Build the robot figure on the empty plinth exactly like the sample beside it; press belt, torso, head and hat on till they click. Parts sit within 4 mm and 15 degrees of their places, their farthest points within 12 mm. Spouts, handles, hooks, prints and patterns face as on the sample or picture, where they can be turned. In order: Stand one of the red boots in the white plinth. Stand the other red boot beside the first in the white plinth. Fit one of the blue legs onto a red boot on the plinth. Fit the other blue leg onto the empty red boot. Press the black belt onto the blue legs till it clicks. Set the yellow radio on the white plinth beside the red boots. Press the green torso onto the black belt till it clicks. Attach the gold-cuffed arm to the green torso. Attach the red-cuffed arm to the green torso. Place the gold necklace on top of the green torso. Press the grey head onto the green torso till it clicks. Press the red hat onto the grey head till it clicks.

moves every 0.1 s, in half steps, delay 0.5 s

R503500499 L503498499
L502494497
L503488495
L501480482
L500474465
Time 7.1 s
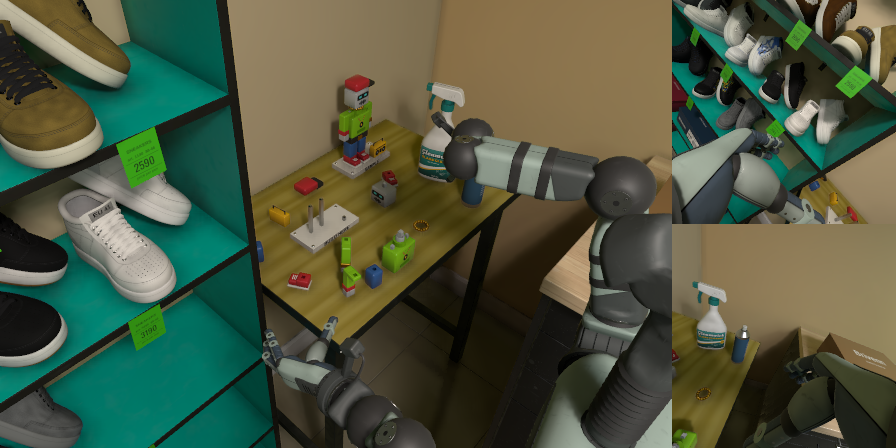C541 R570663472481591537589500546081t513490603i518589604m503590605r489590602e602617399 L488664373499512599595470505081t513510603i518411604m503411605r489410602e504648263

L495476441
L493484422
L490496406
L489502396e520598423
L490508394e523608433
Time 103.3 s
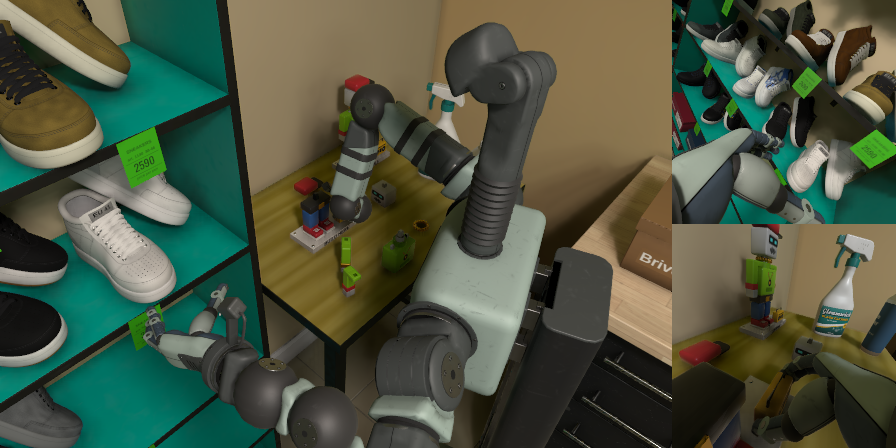C541 R509736527454578541568502573054t513505605i520571605m505571605r491537546e520638493 L452639365485513598594470519081t513510603i518411604m503411605r489410602e506671284

hold
Rt500509500i500496500m500496499
Rt501500500i500500501m500499500
Rt500499500i500501500m500501500
hold
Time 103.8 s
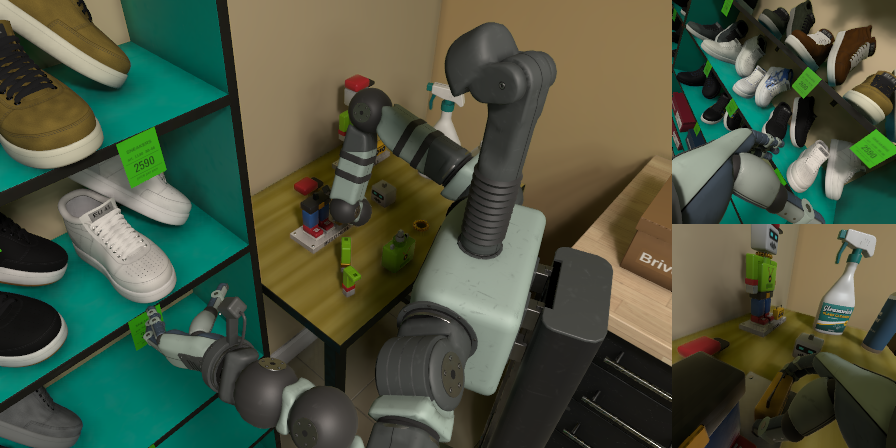C541 R509737527454578541568502573054t513505605i520571605m505571605r491537546e520639493 L452639365485513598594470519081t513510603i518411604m503411605r489410602e506671284

Rt500499500i500501499m500501500
Ri500501500m500501500
Rt500496500i500504500m500504500
hold
Rt500498500i500504500m500504500r500499502
Rr500499503
Rt500501500
Rr500499503
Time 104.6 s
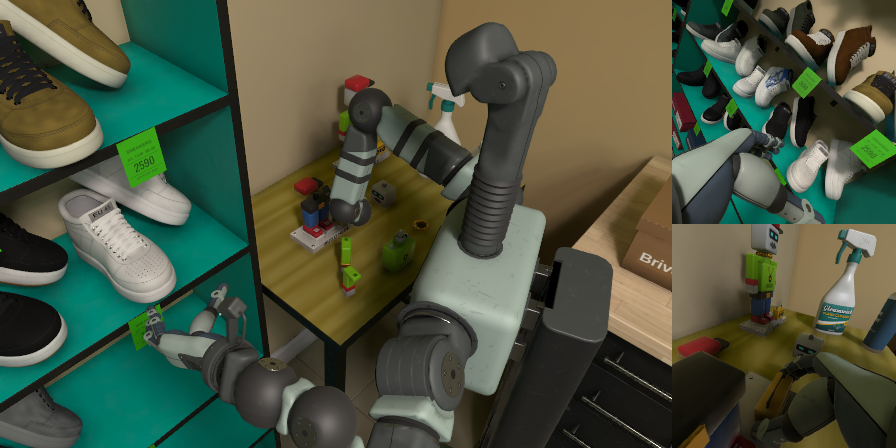C541 R509737527454578541568502573059t513502605i520573605m505573605r491537546e520639493 L452639365485513598594470519081t513510603i518411604m503411605r489410602e506671284

Rt500501500r501499504
Rr501499504
Rr500499504
R505496499r500499503
R508490495
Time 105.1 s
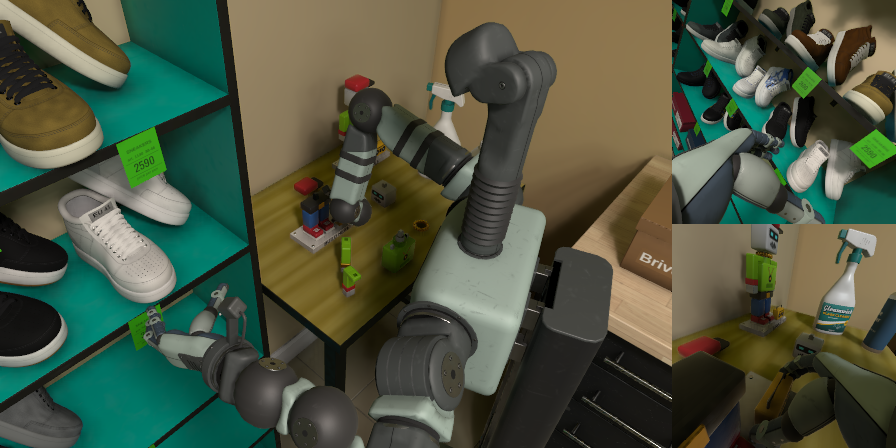C541 R509737527454578541568502573065t513500605i520578605m505577605r491535550e520639493 L452639365485513598594470519081t513510603i518411604m503411605r489410602e506671284

R514478492
R522464487502498501500e501462479
R524460498502490501500e508456482
R518464520502478501500
R516472532502468504500
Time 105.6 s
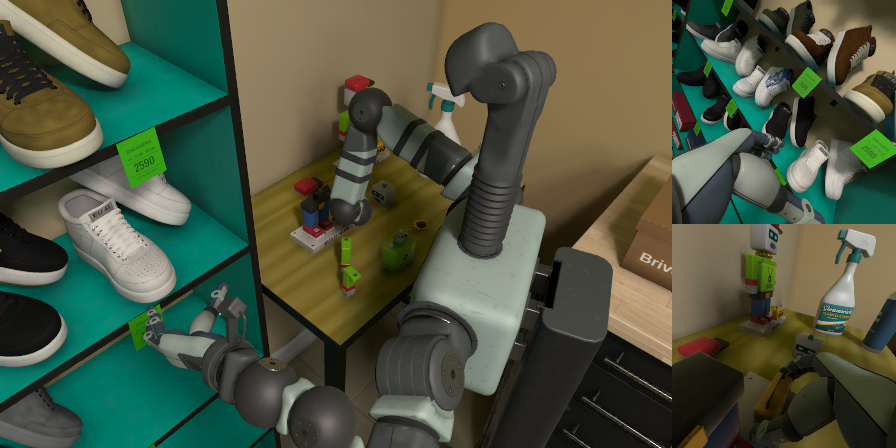C541 R509736526454578541568502573065t513501605i520578605m505577605r492534555e520639493 L452639365485513598594470519081t513510603i518411604m503411605r489410602e506671284

R521478531502464504500
R525478524502462504500
R528478516502462504500
R529480510502466504500e625462553
R527484505501472503500e627468537
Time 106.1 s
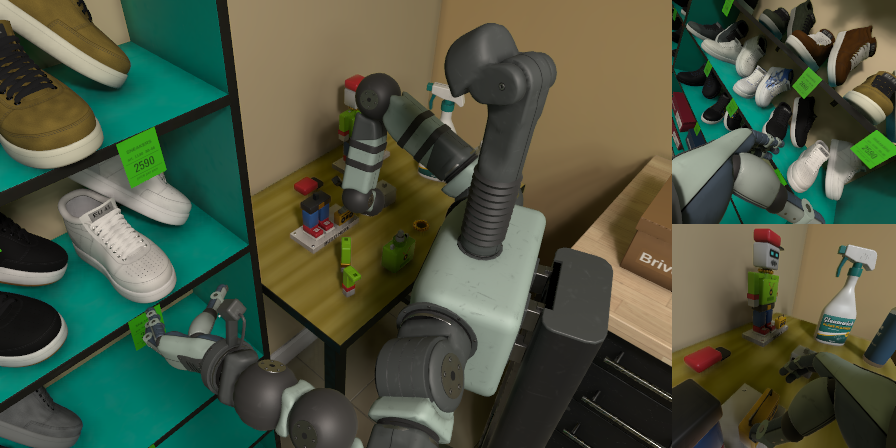C541 R513727528447577535557502582065t513501605i520578605m505577605r492534555e526629494 L452639364485512598594470519081t513510603i518411604m503411605r489410602e506671284

R521486501501476503500e627478529
R517488498501478503500e629494525
R517490498501478503500e623506519
R518488497501474503500e605514511
R519486495500472504500e577512504
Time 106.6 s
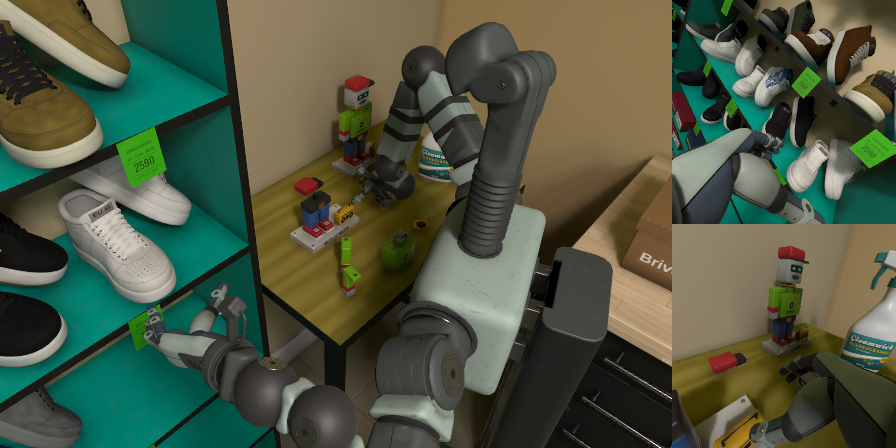C541 R519722532436574519529502596065t513501605i520578605m505577605r492534555e553621507 L452639365485513598594470519081t513510603i518411604m503411605r489410602e506671284

R522484494501470505500e549506499
R527484493501466505500e525500496
R531482490501462505500e508496495
R531482486501460505500e489494498
R531486483501460505500e477500503
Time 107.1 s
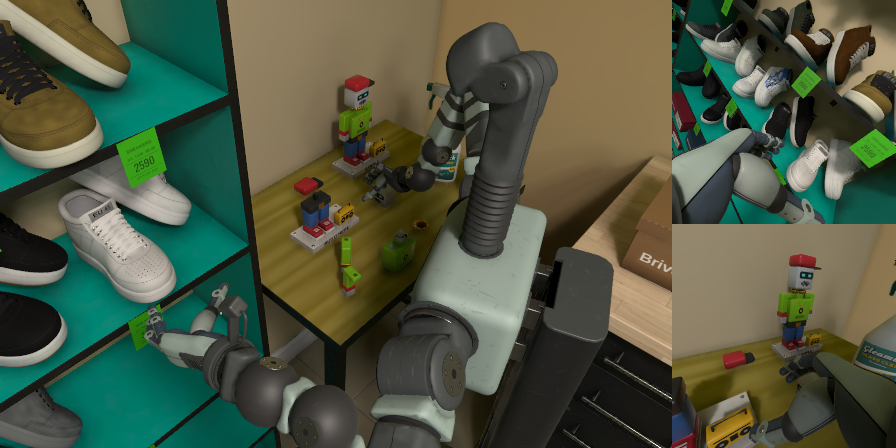C541 R524719531431573505509502600065t513501605i520578605m505577605r492534555e581621511 L452639365485513598594470519081t513510603i518411604m503411605r489410602e506671284

R531488483500462507500e473506507
R529490482499462506500e482510508
R528492480497462505500e499510506
R529492478497462505500
R529494475497462505500
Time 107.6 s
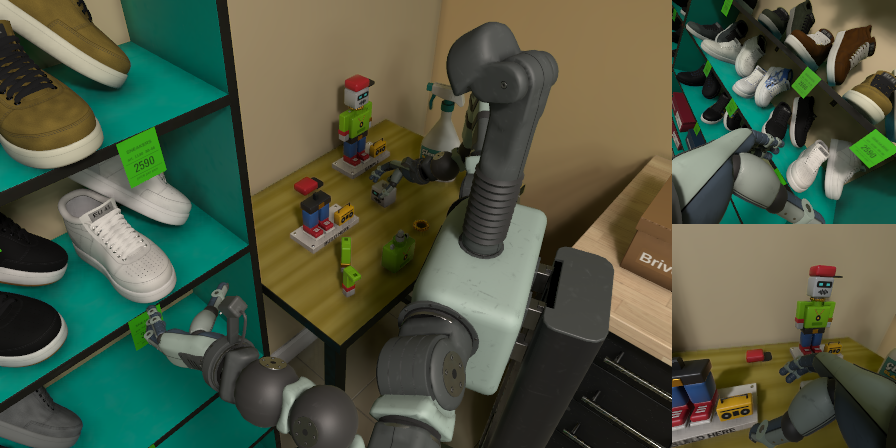C541 R531716528431570482476501597065t513501605i520578605m505577605r492534555e582620510 L452639365485513598594470519081t513510603i518411604m503411605r489410602e506671284

R528494472498462503500
R529496466498464503500e521508503
R535500453498472503500
R541504434498484503500
R538508427499494502500
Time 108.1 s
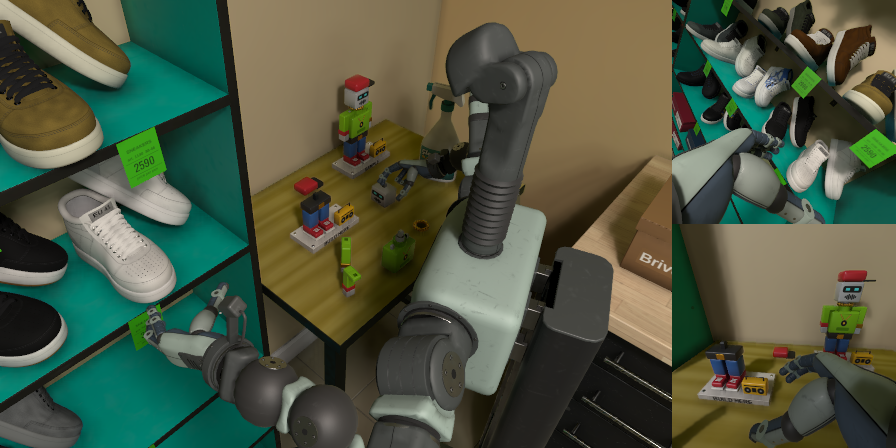C541 R539713522438566458444501583065t513501605i520578605m505577605r492534555e581623512 L452639365485513598594470519081t513510603i518411604m503411605r489410602e506671284

R526510432
R516512449500498500500
R508510467
R505506484
hold
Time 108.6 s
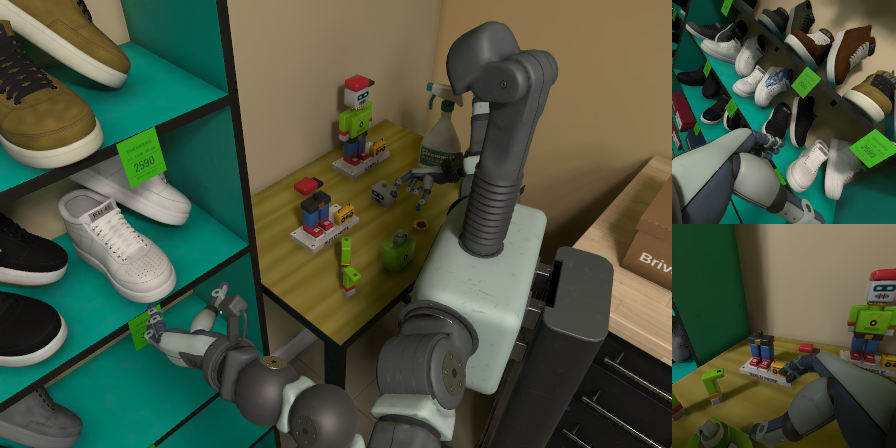C541 R548714508446564445428500570065t513501605i520578605m505577605r492534555e585625513 L452639365485513598594470519081t513510603i518411604m503411605r489410602e506671284

hold
R501500498i500499500m500499501
R499506495t500504500i500496500m500497501
R497514494t500510500i499495500m500495500
R492528490t500501500i500499500m500499500
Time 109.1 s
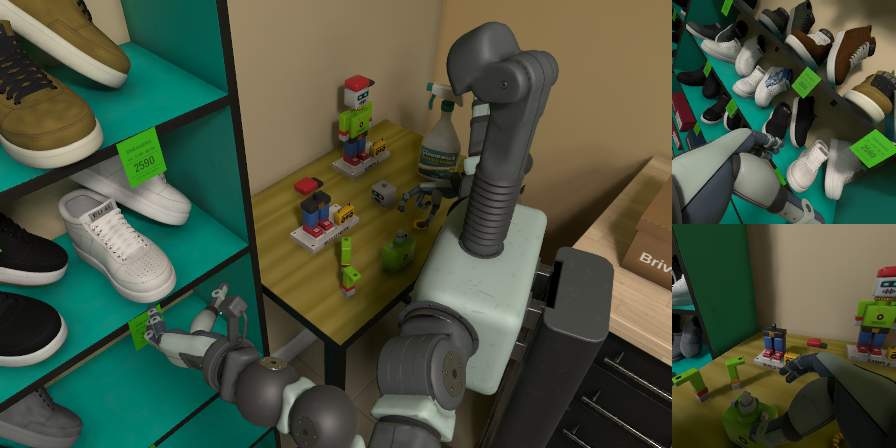C541 R550716500447564445428500569065t513501605i520578605m505577605r492534555e586628514 L452639365485513598594470519081t513510603i518411604m503411605r489410602e506671284

R488540486t500503500i500498500m500498500
R487546483t500498500i500501500m501500500
R488544486i500499500
R488542486i500501500
R488540486
R491532488
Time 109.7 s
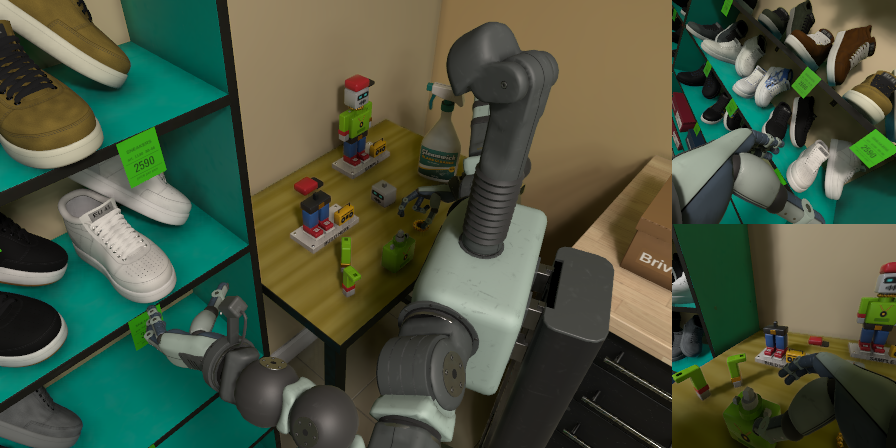C541 R549720498447564444428500569056t513506605i520574605m505574605r492534555e589633516 L452639365485513598594470519081t513510603i518411604m503411605r489410602e506671284

R493522491
hold
R501502498
hold
hold
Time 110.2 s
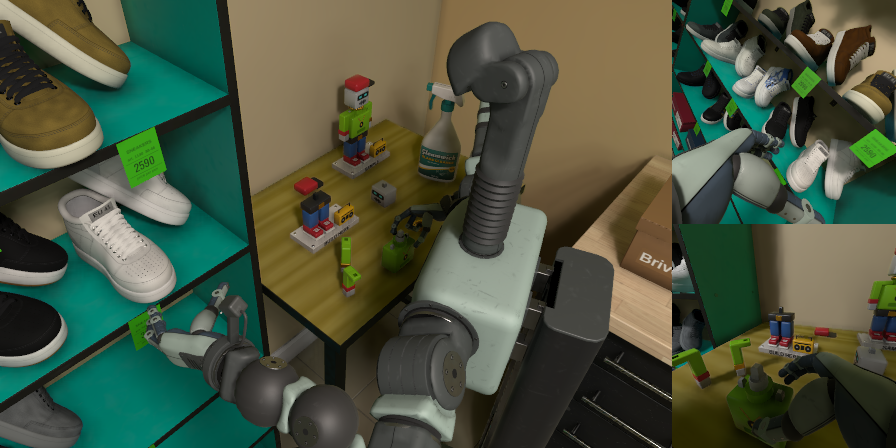C541 R545732494447564444428500569057t513505605i520574605m506574605r492534555e594644519 L452639365485513598594470519081t513510603i518411604m503411605r489410602e506671284

Rt500503500i500496500m499496500
Rt500504500i500495500m499495500
Rt500504500i500495500m500495500
Rt500504500i500495500m500495500
Rt500504500i500495500m500495500
Rt500504500i500495500m500495500
Rt500499500i500495500m500498500
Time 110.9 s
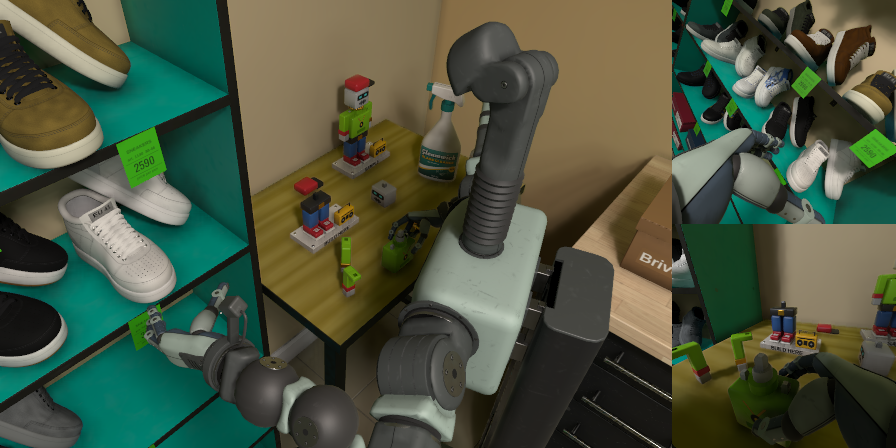C541 R545734494447564445428500569054t513506605i520573605m505572605r492534555e594645519 L452639365485513598594470519081t513510603i518411604m503411605r489410602e506671284

Rt500506499i500497499m500497499
Rt501524496i499490499m500490497r500501498
Rt503539488i498484496m499483494r500500497
Rt504542485i498480495m499481493
Rt504542484i498478494m499478492r500500498
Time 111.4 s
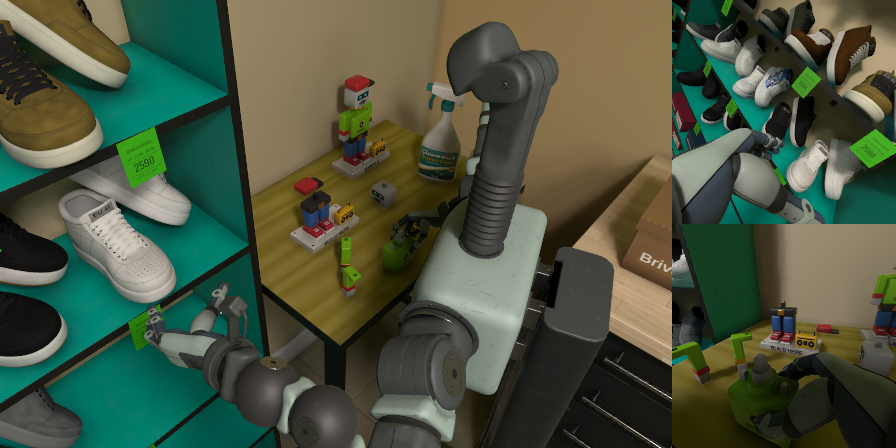C541 R544734494447564445428500569044t513509605i520565605m505565605r492534555e594645519 L452639365485513598594470519081t513510603i518411604m503411605r489410602e506671284

Rt504541484r500500498
Rr500500498
Rr500500498
R501496498
R501488498r500500498
R496472502
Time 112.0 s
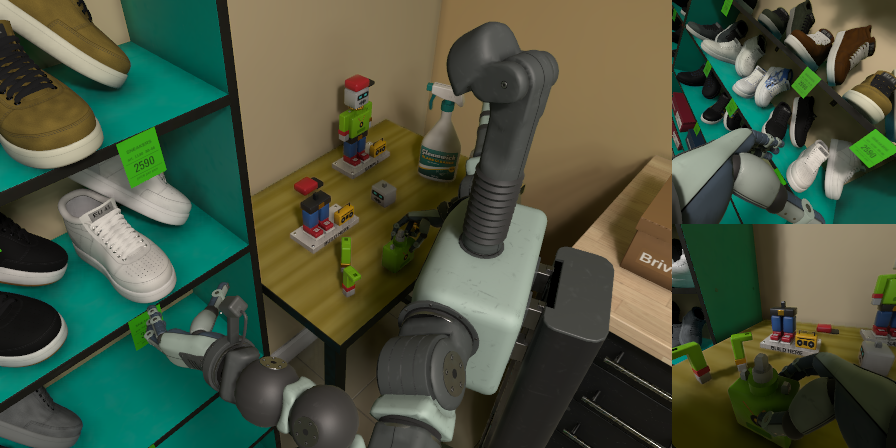C541 R545734494447564445428500569040t513513605i519565605m505565605r492534552e594645519 L452639365485513598594470519081t513510603i518411604m503411605r489410602e506671284

R487456506
R471442513i499477494r500501499
R453434525
R436430534
R427432541e430428468
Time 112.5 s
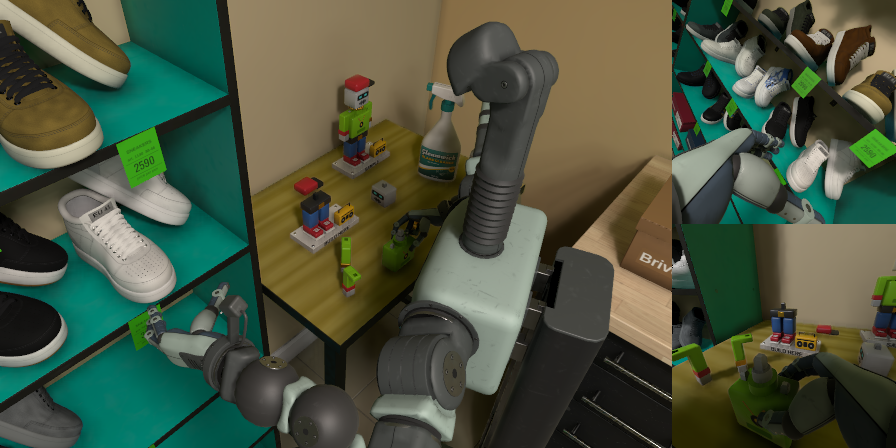C541 R544731494447564445428500569040t513513605i519565605m504565605r492534549e593642519 L452639365485513598594470519081t513510603i518411604m503411605r489410602e506671284

R422436542i497478494r500501499e420438467
R419438543e429446463
R416440544
R417446546
R417450546
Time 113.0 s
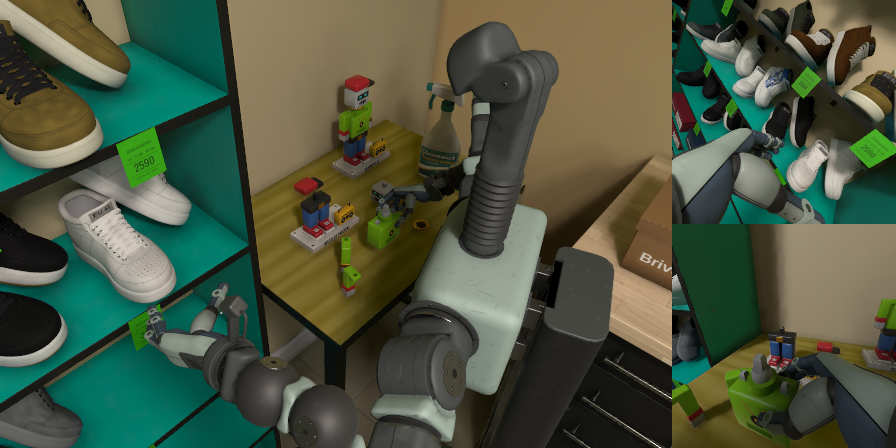C541 R531715501447564445428500569040t513513605i521565605m505565605r492535548e580624513 L452639365484513598594470519081t513510603i518411604m503411605r489410602e506671284

R418458545
R425470541
R438484535
R457496526
R475508515
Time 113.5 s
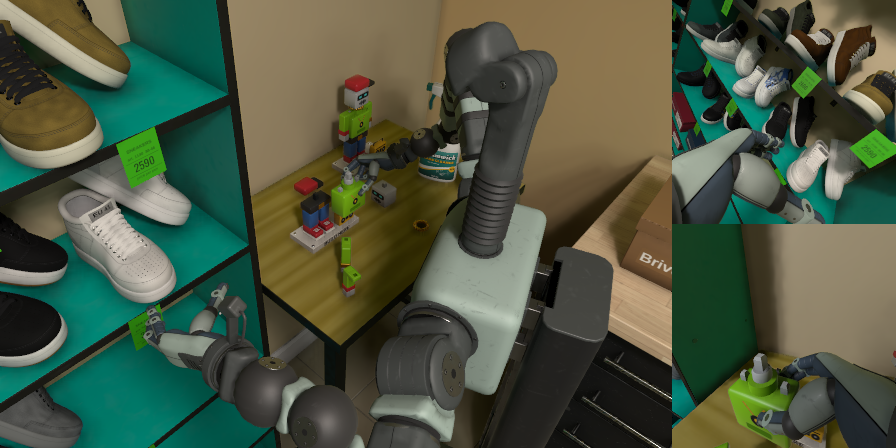C541 R508700513447564444428500569040t513513605i519565605m504565605r492536547e565612503 L452639365484513598594470519081t513510603i518411604m503411605r489410602e506671284

R490508508
R499504502
R503500499
hold
hold
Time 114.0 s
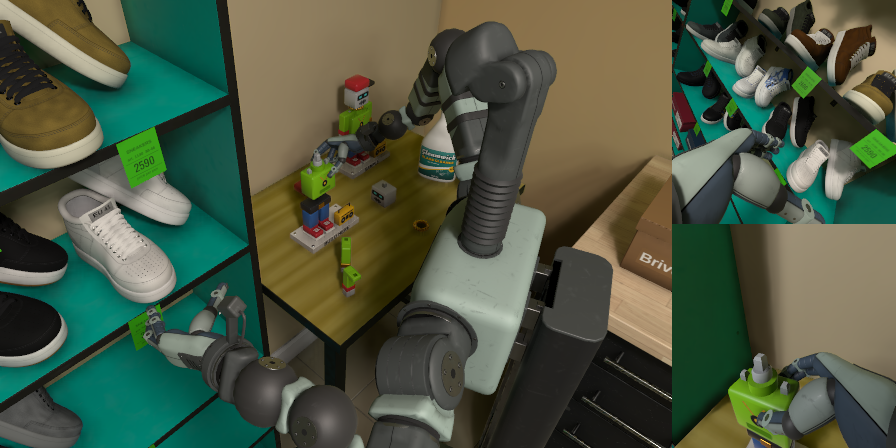C541 R492697521447564444428500569040t513513605i519565605m504565605r492536547e558613503 L452639365485513598594470519081t513510603i518411604m503411605r489410602e506671284

hold
hold
R503502499499500502500
R501504498500500504500
R501508498500498504500
R503510499
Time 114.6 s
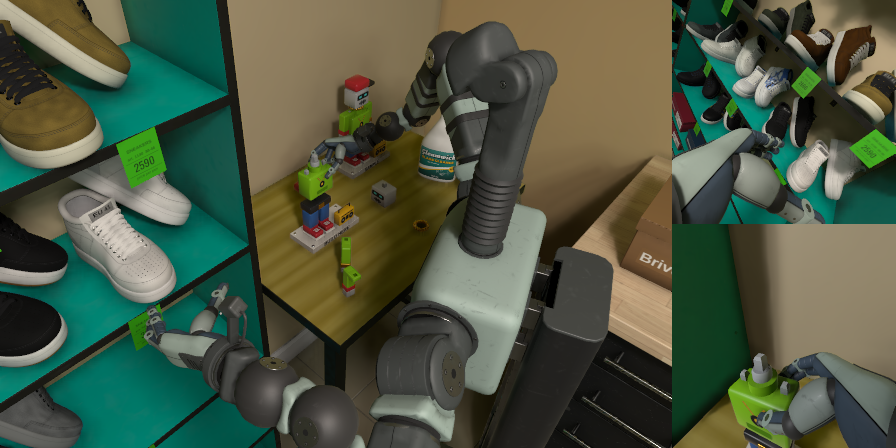C541 R492698521447564444428500569040t513513605i519565605m504565605r492536547e557614503 L452639365485513598594470519081t513510603i518411604m503411605r489410602e506671284

R503510499
R503508499t503541484m500479493
R501510498
R501510498
R503510499
R503510499
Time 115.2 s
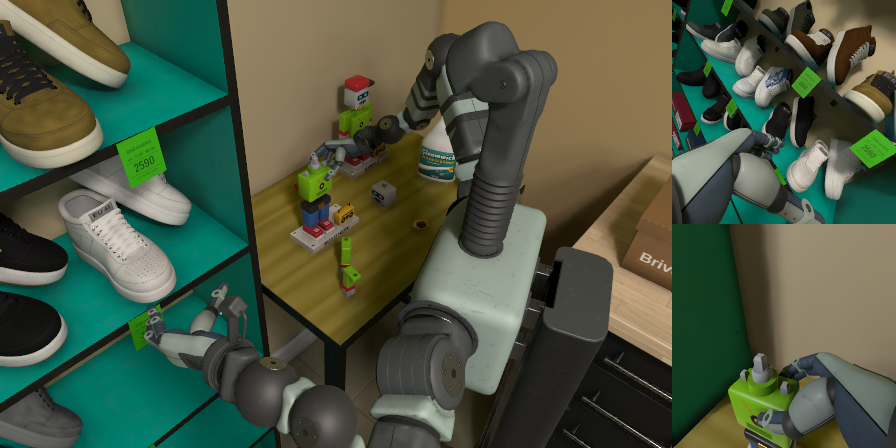C541 R492700521446562444427499569040t513513605i519565605m504565605r492536547e558617506 L452639365485513598594470519081t513510603i518411604m503411605r489410602e506671284

R503510499
R503508499
R503508499
R503508499
hold
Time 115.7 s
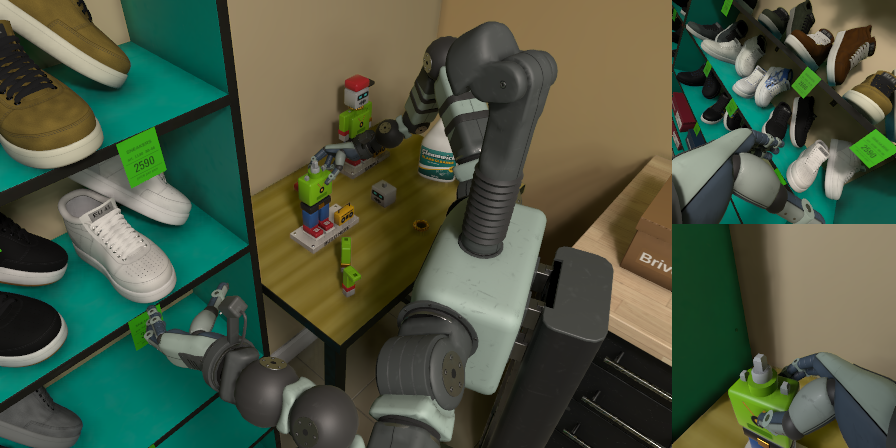C541 R492703521446562444427499569040t512513605i519565605m505565605r492536547e557619507 L452639365485513598594470519081t513510603i518411604m503411605r489410602e506671284

hold
R501506498
hold
hold
R501502498
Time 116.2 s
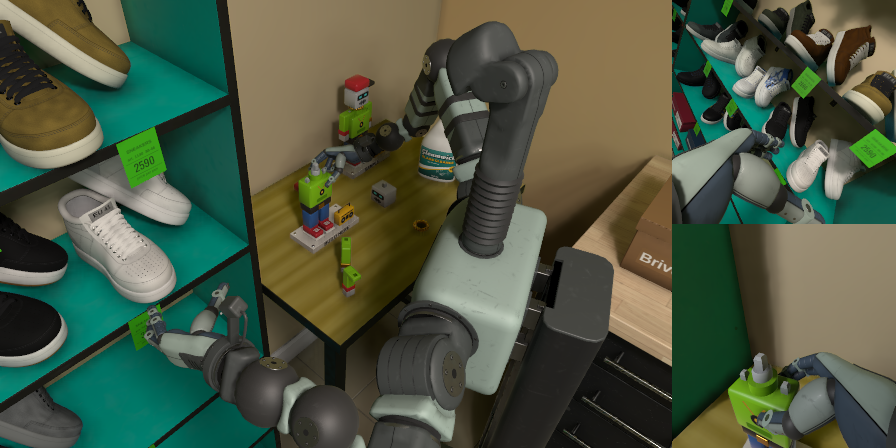C541 R492704521445562444427498569040t513513605i519565605m505565605r492536547e557620508 L452639365485513598594470519081t513510603i518411604m503411605r489410602e506671284

R501500498
hold
R502500497
hold
hold
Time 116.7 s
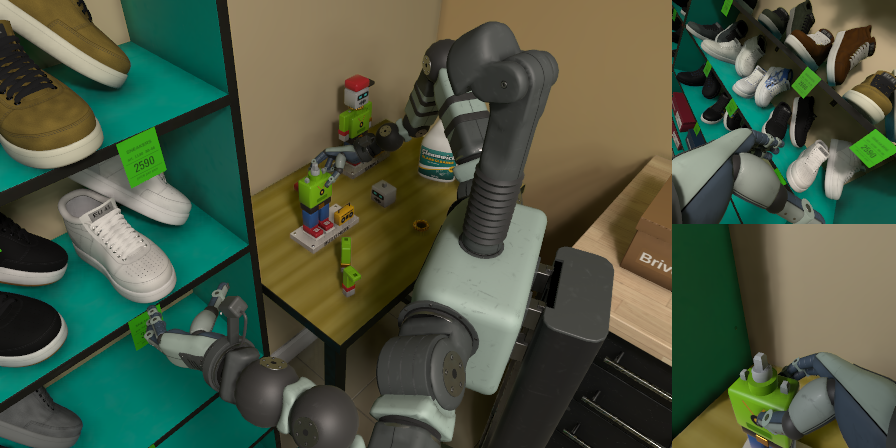C541 R492704521445562444427498569040t513513605i519565605m505565605r492536547e557620508 L452639365485513598594470519081t513510603i518411604m503411605r489410602e506671284

Rt500522495i500488498m500489497
Rt501500500i500499500m500499500
Rt500499500i500501500m500501500
hold
Rt499500500i500501500m500501500
hold
Rt500496500i500504500m500504500
Rt500493500i500509500m500508500r500499504
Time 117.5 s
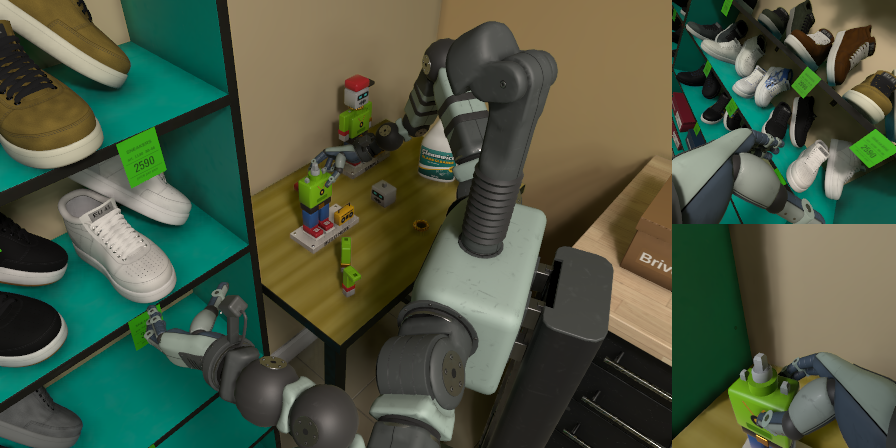C541 R492704521446562444427499569042t513511605i520566605m505566605r492536547e557620508 L452639365485513598594470519081t513510603i518411604m503411605r489410602e506671284

Rt500495500m500508500
Rt500498500i500503500m500504500r500500505
R502498501t500501500i500499500m500499500r500499505
Ri500497500m500497500
Ri500497500r500499503
Rt500501500
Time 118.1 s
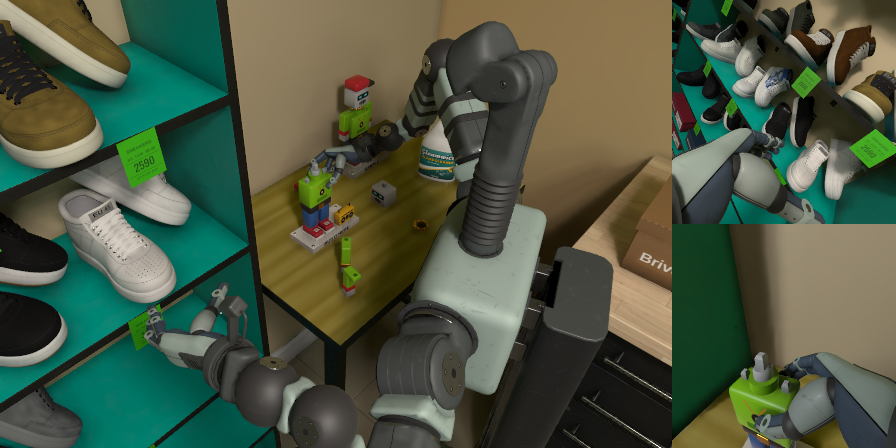C541 R492704521446562444427499569057t513505605i520575605m505574605r492535550e557620508 L452639365485513598594470519081t513510603i518411604m503411605r489410602e506671284

hold
R504496500
R509490505
R514480511
R521470519
R524452519501498498500
